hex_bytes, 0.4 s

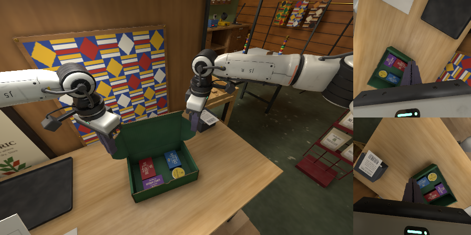R 71 396 408, -3 100 5, -39 4 -92, 2. L -220 395 300, -2 100 5, -89 -4 45, 2. Base. Camera 1363, 0 64 76, 100 0 0

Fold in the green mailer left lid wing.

80396783286D75BD71FF580369D82F7A4752269FFF800800800
